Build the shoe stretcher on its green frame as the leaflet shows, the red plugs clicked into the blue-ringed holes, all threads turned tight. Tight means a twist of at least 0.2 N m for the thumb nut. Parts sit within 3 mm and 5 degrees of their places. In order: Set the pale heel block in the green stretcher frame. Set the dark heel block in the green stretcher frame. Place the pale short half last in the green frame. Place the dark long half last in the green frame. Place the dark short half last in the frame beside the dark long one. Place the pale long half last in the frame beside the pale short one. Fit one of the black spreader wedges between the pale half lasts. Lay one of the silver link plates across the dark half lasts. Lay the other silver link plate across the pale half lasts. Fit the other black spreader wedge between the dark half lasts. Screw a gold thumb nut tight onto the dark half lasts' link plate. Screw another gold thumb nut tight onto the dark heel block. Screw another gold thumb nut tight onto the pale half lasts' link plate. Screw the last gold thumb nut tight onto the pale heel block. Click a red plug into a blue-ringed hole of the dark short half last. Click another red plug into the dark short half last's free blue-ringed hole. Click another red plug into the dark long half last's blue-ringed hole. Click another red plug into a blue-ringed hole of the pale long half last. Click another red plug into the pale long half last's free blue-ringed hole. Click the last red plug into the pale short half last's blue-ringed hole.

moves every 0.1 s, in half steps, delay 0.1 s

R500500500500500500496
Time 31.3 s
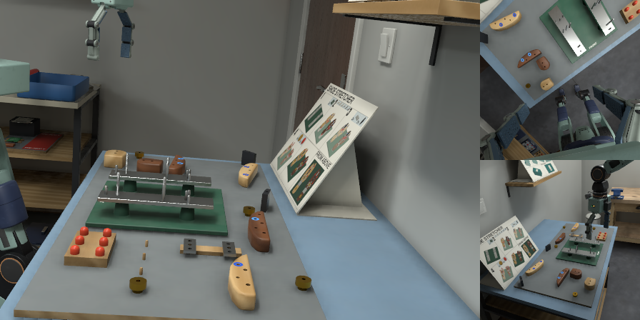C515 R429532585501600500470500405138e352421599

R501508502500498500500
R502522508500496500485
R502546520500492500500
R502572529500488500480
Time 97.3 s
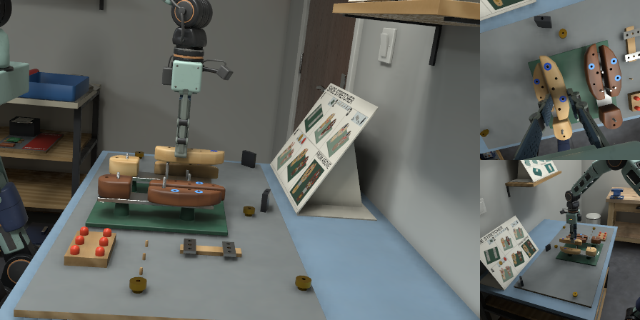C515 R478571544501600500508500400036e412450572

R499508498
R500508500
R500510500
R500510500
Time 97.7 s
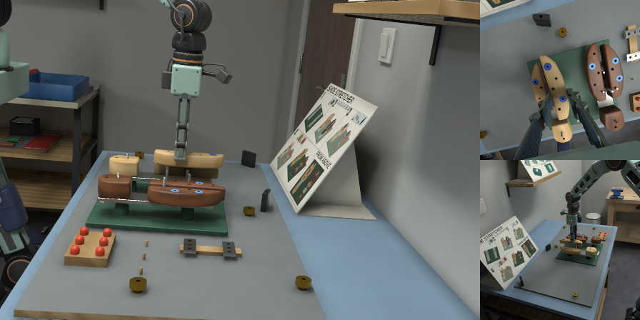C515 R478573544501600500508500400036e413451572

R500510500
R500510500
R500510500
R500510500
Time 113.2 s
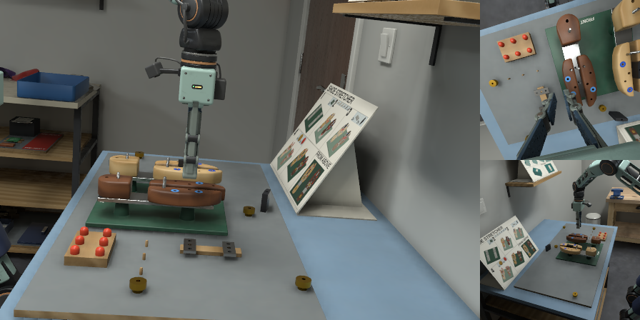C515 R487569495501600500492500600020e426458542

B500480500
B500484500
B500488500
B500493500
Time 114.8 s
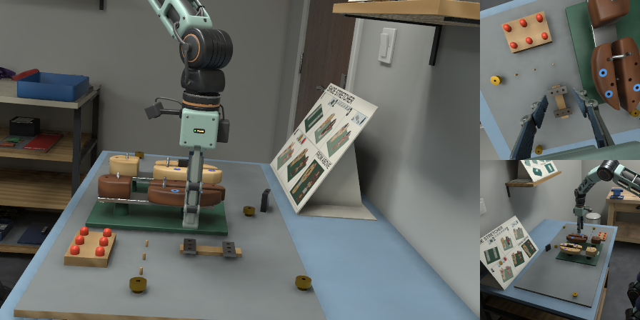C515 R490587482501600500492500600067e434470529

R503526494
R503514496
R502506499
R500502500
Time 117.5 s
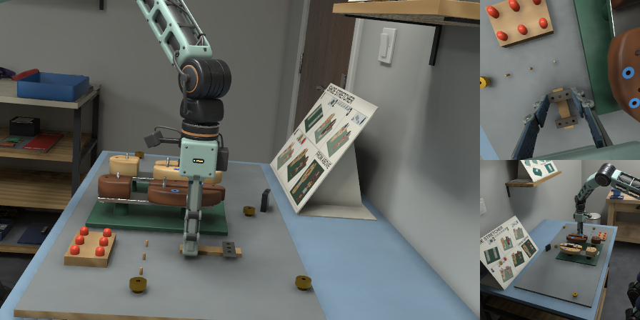C515 R491596480501600500492500600052e436475527

R494442515
R484424529
R473418551
R464424572
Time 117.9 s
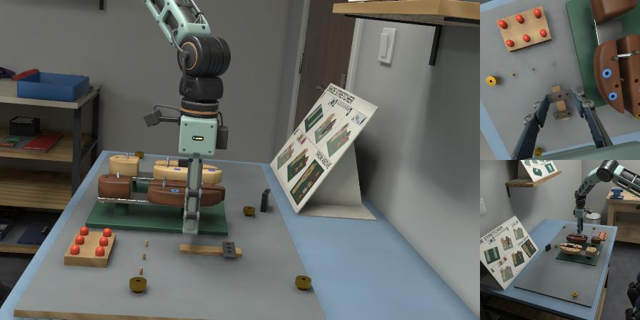C515 R489582485502600500492500600052e430463533

R457438585
R455448588
R458464582
R463480570
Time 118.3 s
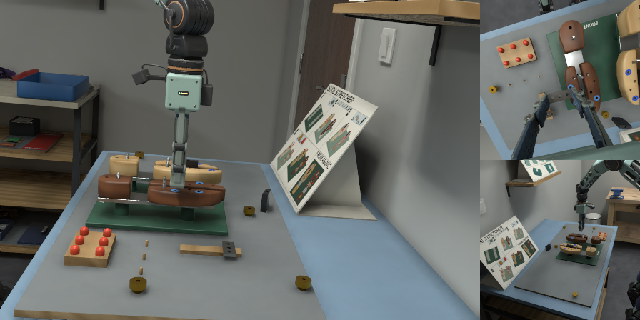C515 R479570503502600500492500600052e417449545

R473502551
R485516531
R493522517
R497520506
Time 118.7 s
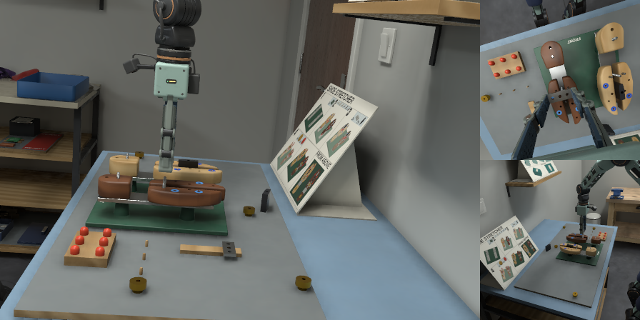C515 R474570512501600500492500600052e414448550

R498512501
R500504500
hold
R500500500
hold
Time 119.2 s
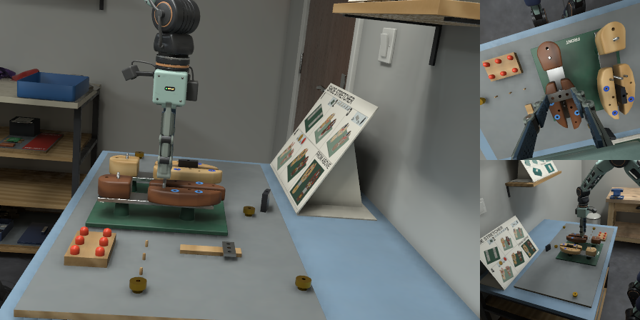C515 R474573513501600500492500600052e415448549

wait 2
R502502499
R503506501
R503508501
R501508502
R500508500
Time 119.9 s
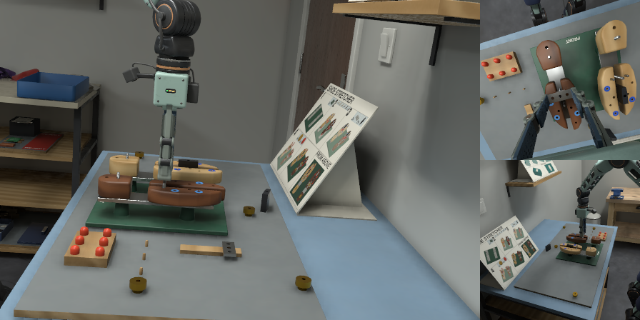C515 R474574513501600500492500600052e416449550

R500510500
R500510500
R500510500
R500510500
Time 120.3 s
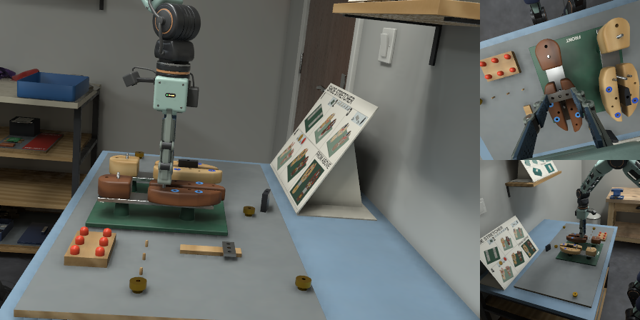C515 R474576513501600500492500600052e417450549

R500512500
R500510500
R500510500
hold
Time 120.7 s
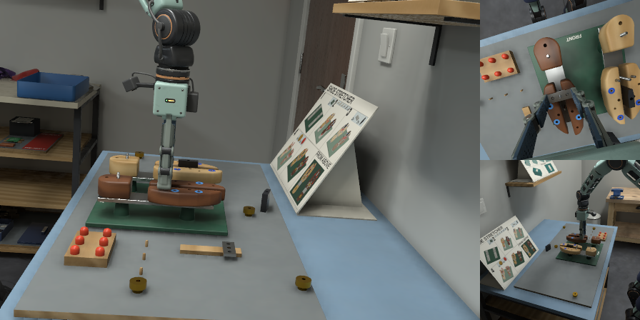C515 R474578513501600500492500600052e418452549

R500504500
hold
hold
R500502500500498500510
R500500500
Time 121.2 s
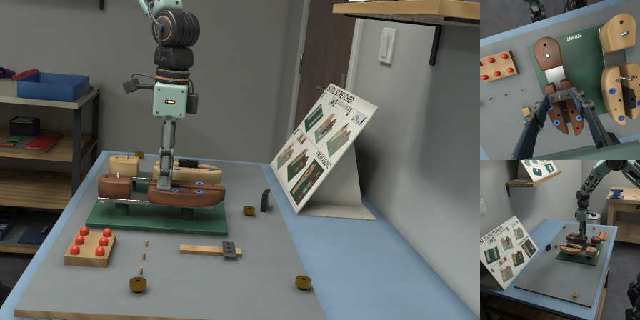C515 R474579513501600500492500600055e418452549

R498500501500500500500
hold
hold
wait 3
R502484499500498500500
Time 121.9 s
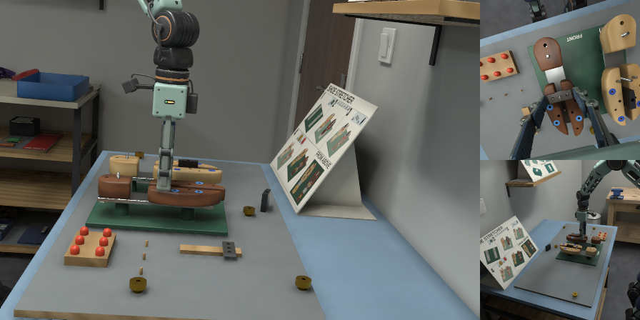C515 R474579513501600500492500600063e418451549

R504466498500492500500
R514456488500464500500
R526458477500432500500
R535476467501412502500
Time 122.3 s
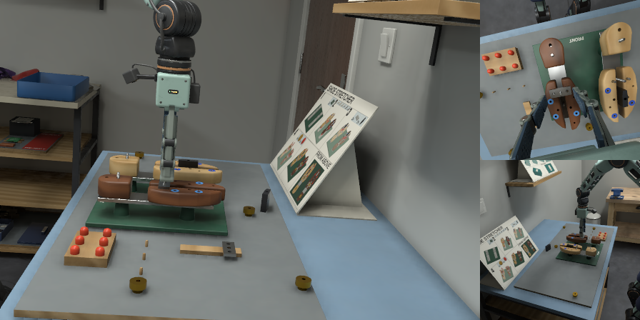C515 R476571511501600500473500596063e416448546

R535496465501402502500
R537512464500398500500
R539516463499398498503
R537520464500398500500
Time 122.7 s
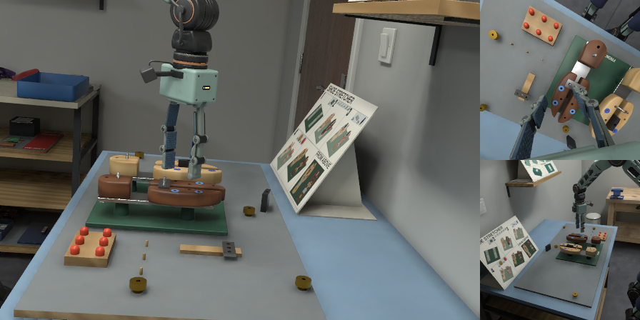C515 R484571504500600500415500553063e421451534

R538524465502398499500
R540526465502398499500
R537528464502398499500
R538528465501400497500
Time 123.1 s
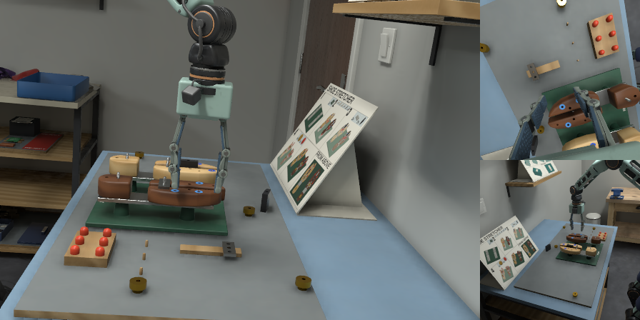C515 R493576496500600500402500479066e427458522

R537528464501398497500
R537528464499398498500
R538530465499400498500
R536528469502408499500
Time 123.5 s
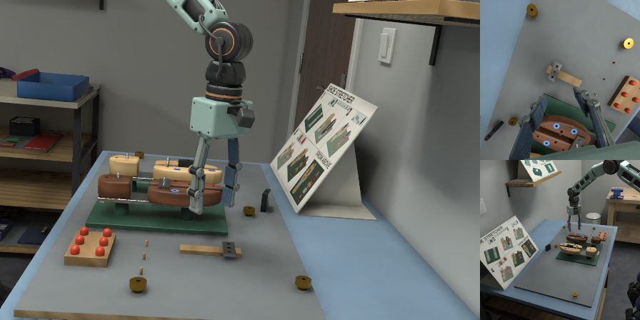C515 R501582488500600500444500417066e431467511

R530526472502418499503
R523524476499434498500
R518520483499452498500
R512518489499470498500
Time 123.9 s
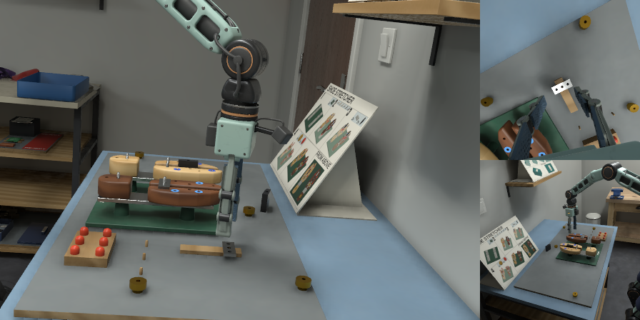C515 R507588482500600500497500400069e434476504

R506518494500484500500
R504512498500494500500
hold
R500502500
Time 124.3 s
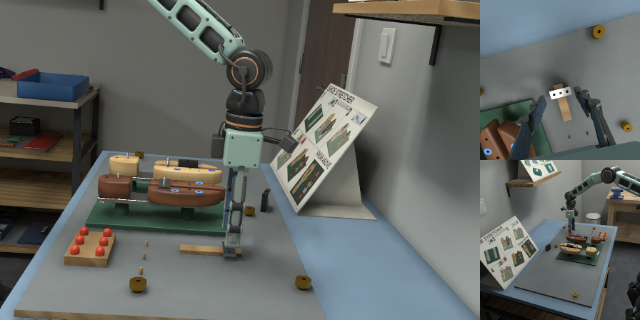C515 R509591481500600500509500400069e434479503

hold
hold
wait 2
R499510498500500500497
R499520498499500498495
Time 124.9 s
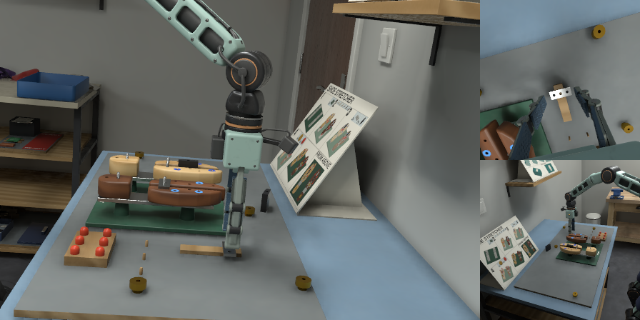C515 R509591481500600500508500400069e434480503

R499524498
R500518500
R500512500
R500506500
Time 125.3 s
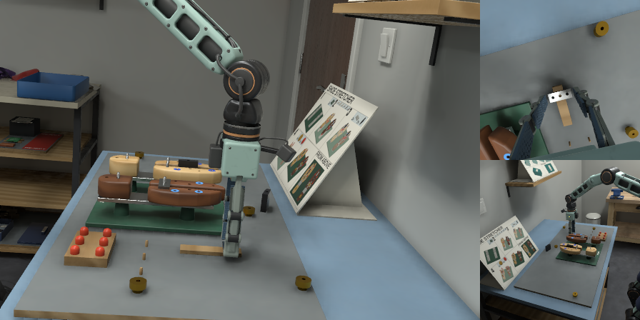C515 R508595481501600500508499400064e435482503

R500502500
R500500500500500500478
hold
hold
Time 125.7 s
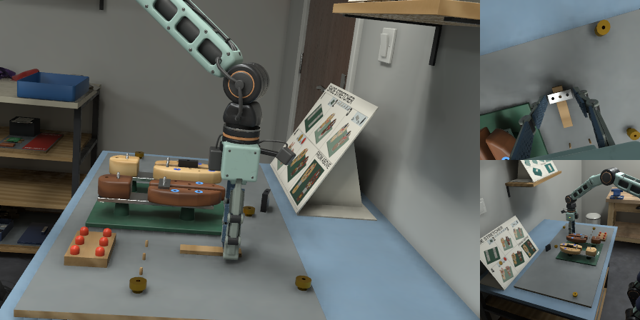C515 R508596481501600500508499400060e435482503

hold
hold
hold
hold
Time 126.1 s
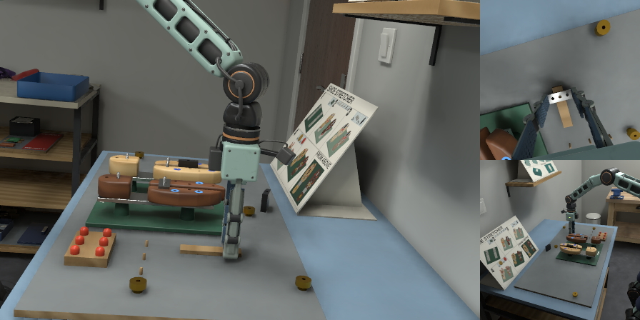C515 R508596481501600500508499400052e435482503

hold
R500484500
R497464504
R488434520
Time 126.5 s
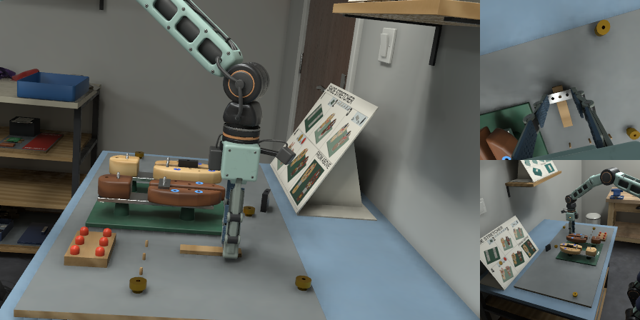C515 R508594481501600499508499400052e434479503

R477416542
R465418569
R454434591
R447454604
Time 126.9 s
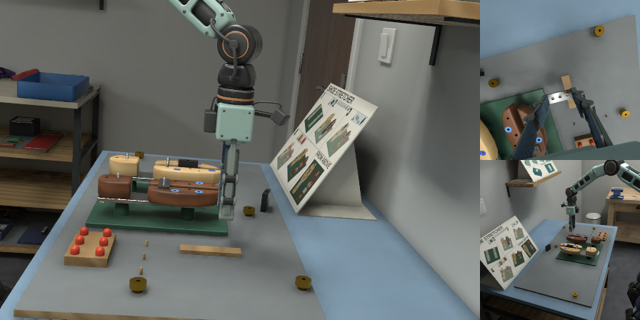C515 R502577492502600499508499400052e426460511

R441470610
R441484612
R440488615
R440492615
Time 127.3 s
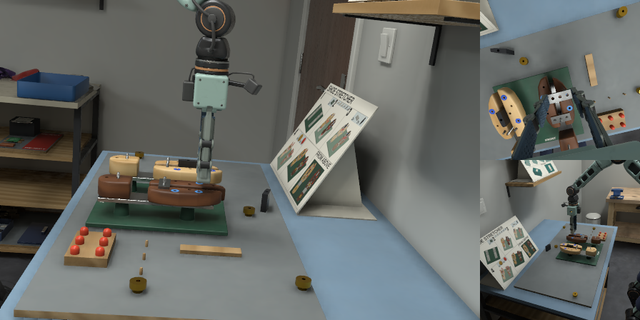C515 R489572516502600499508499400052e418447523

R441492612
R446496605
R452498592
R464502572
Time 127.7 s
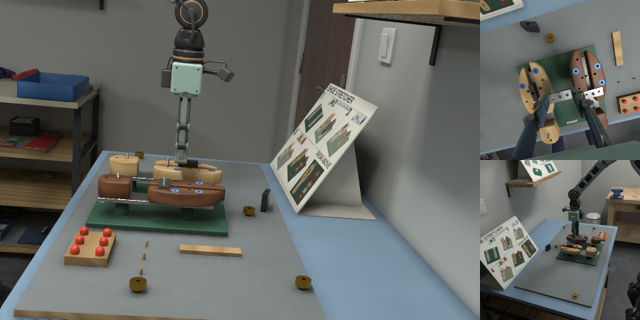C515 R477570539502600499508499400052e411441534

R472504554
R482508533
R492512518
R497512506
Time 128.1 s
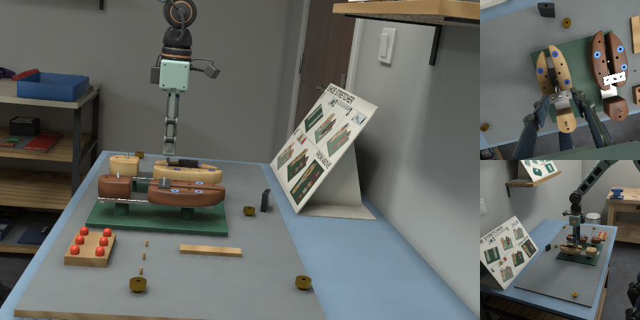C515 R471572550501600500508499400052e409440538

R499506503
hold
R500500500
hold
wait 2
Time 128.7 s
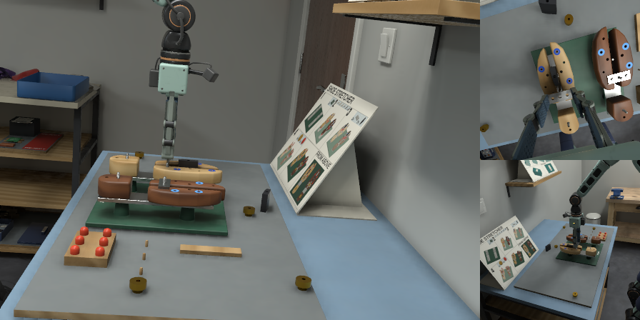C515 R471573550501600500508500400052e410441538

R500502500
R503506501
R503508501
R500508500
R500508500
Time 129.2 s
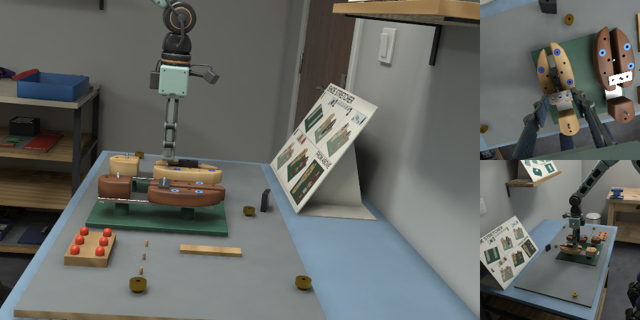C515 R471574550501600500508500400052e411442538

R500508500
R500510500
R500510500
R500510500
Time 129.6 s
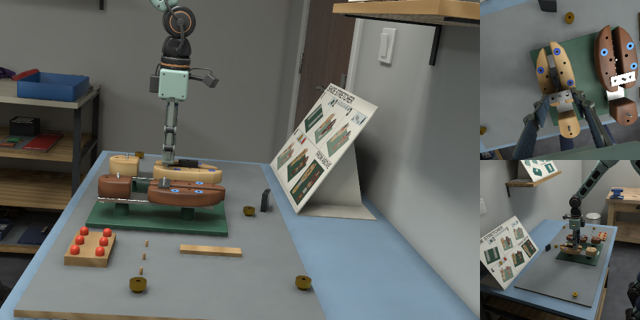C515 R471577550501600500508500400052e412443538

R500508500
R500510500
R500510500
R500508500
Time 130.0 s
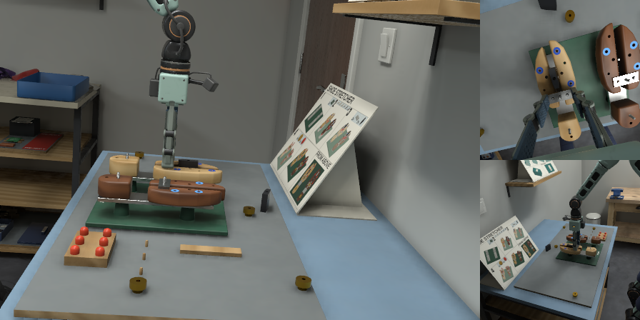C515 R471579550501600500508500400052e413444539

hold
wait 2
R500502500500500500510
hold
hold
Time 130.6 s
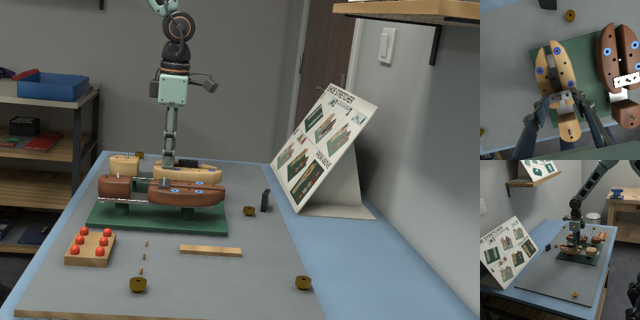C515 R471579550501600500508500400054e413444538

R499500498
hold
hold
hold
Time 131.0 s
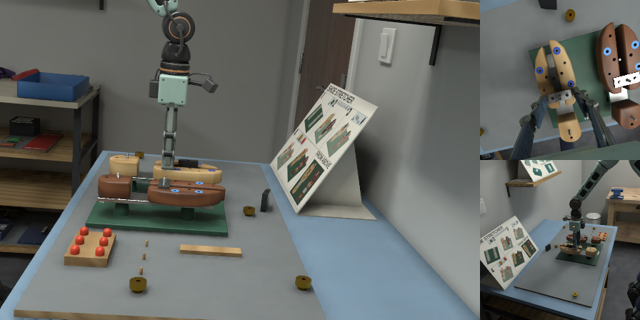C515 R471579550501600500508500400063e413444538

hold
R501486502500498500500
R507472501500494500494
R538466498500476500500
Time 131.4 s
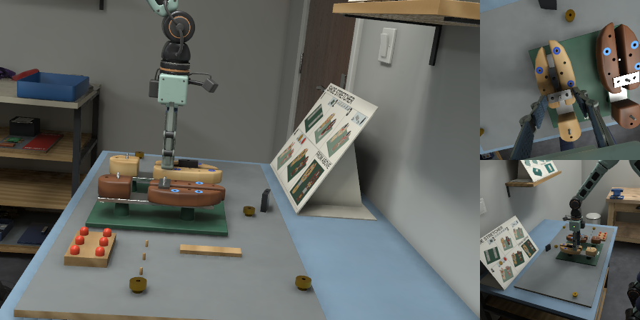C515 R471577550501600500510500400063e412442538

R568470495498456501487
R596482493498440501500
R611496494500430500490
R615506494502426499500
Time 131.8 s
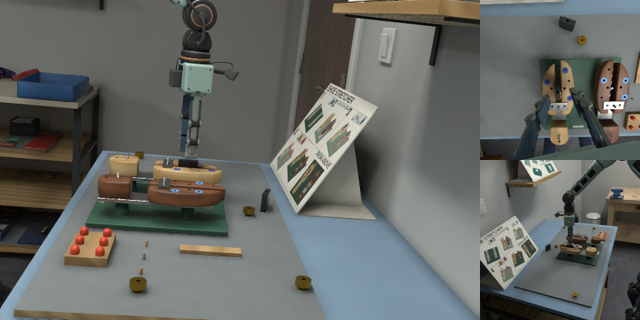C515 R488571550501600499544499410047e421451534

R615512494502424499491
R613514495501426497500
R611518494501430497494
R596524496501440497500
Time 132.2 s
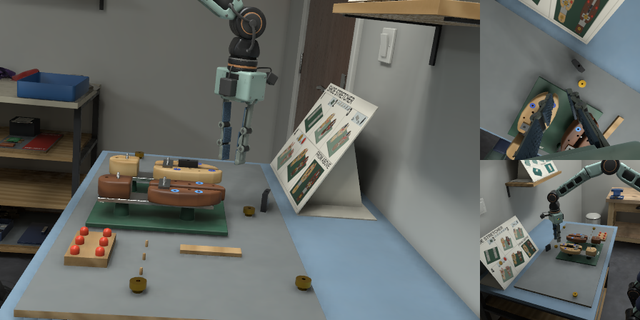C515 R512573549500600500585500448032e435473530

R577530495501452497500
R552530499500466496500
R534530500498478496500
R519524501499490498500
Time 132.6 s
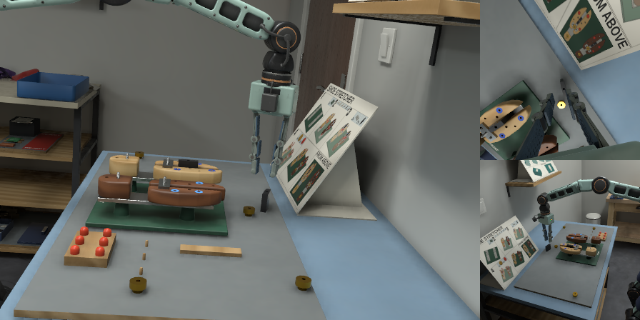C515 R526579548500600500597500478029e442494533

R508520502501496497497
R503512501
hold
R501502502
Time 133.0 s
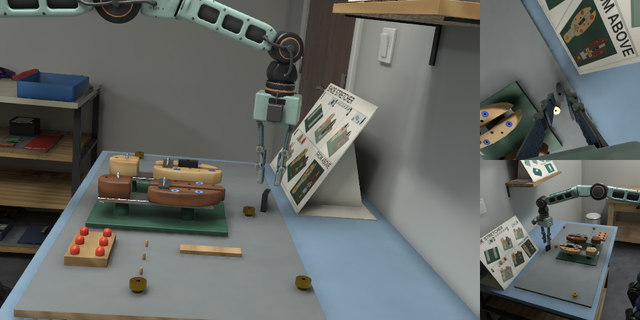C515 R528583548501600501598499481026e442496533

hold
hold
hold
hold
R497510495498504501500
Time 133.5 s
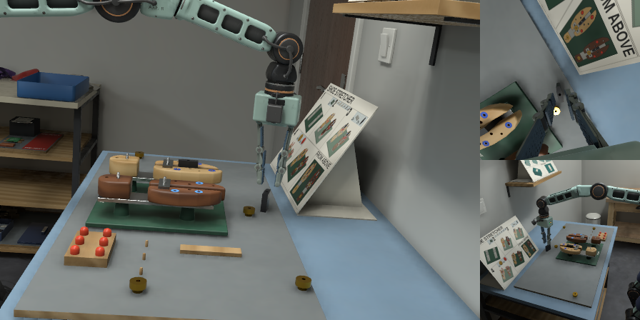C515 R528583548502600500598498481026e442496533

R494518489499508503497
R496526493501506502500
R500528496500502500497
R500524500
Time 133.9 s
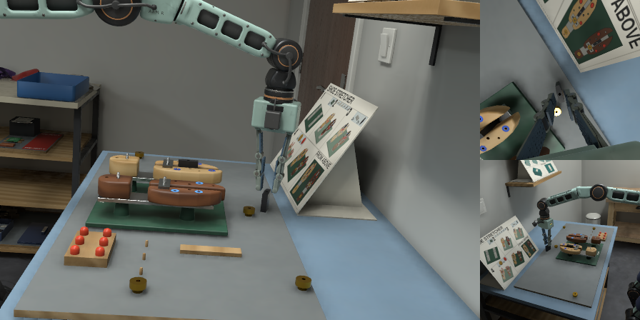C515 R527588547501600500597499477022e442499533

R500516500
R500508500
R500504500
hold
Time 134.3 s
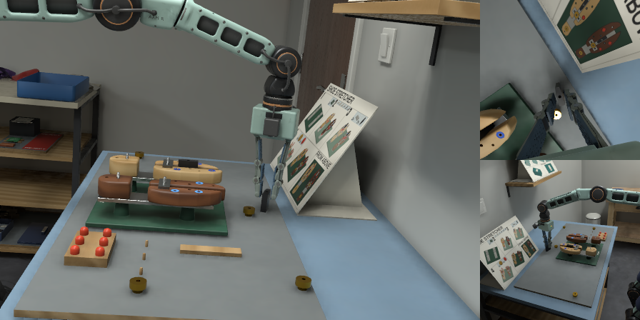C515 R527590547501600500597499477022e443500533

R500500500500502500478
hold
hold
hold
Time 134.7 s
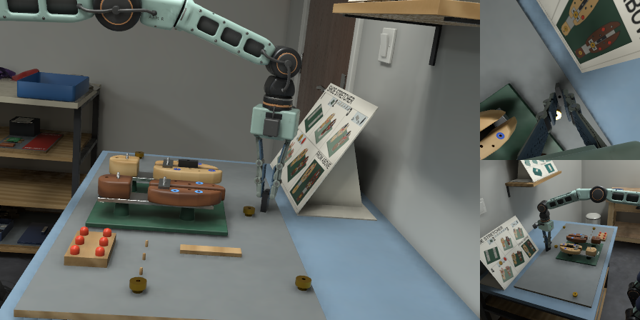C515 R527590547501600500597499476012e443500533

hold
hold
hold
hold
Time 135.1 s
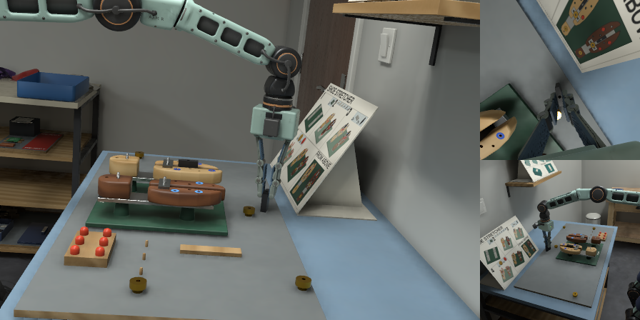C515 R527590547501600500597499476011e443500533

R499486498500502500500
R496468497500510500500
R488450491500536500500
R477444483500564500500
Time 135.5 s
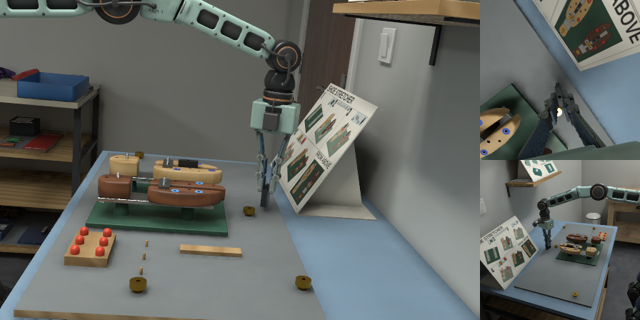C515 R526584546501600500593499464011e442493532

R470448478500584500500
R468458474501592502500
R468468474501596502500
R466476475501598502500
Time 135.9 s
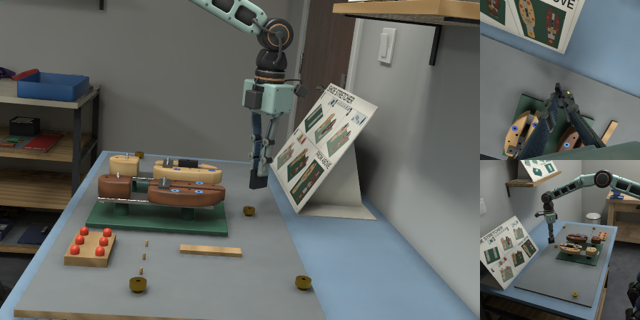C515 R520575540501600500551500414011e437477529

R467478477500598500500
R467480477500598500500
R468484474501596502500
R468486474501596502500
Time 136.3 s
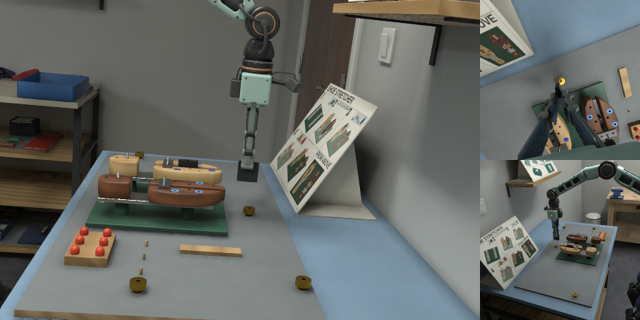C515 R513571535501600501480501402011e432466530

R469486476498596501500
R467486477498596501500
R466488475500596500500
R468488474500596500500
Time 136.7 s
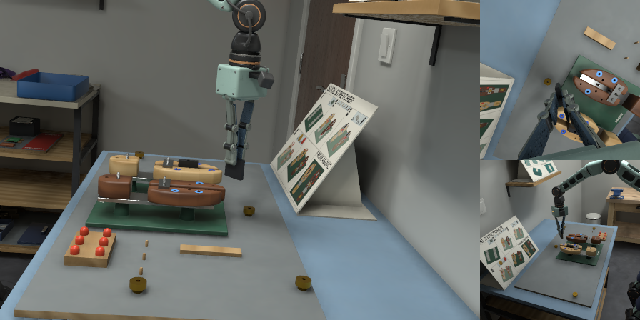C515 R506568529501600500420501440011e427458533

R469488476501596502500
R469490476499598503500
R468490474498598501500
R468490474500598500500
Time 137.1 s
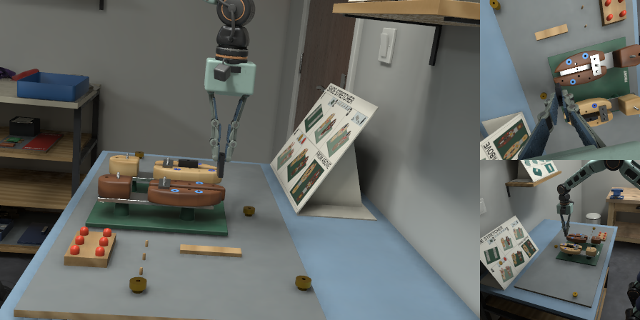C515 R499566524501600500400501509011e423454537

R466492475500596500500
R468494474500596500500
R469496476498596501500
R469498476499594503500
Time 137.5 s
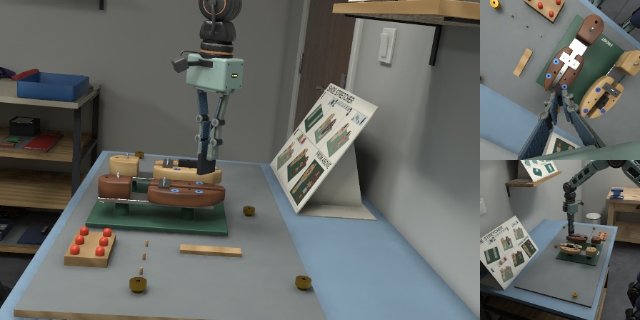C515 R492565518501600500432501573011e419450541

R473502480501584502500
R477506483500572500500
R481512485498556501500
R485514490498540501500
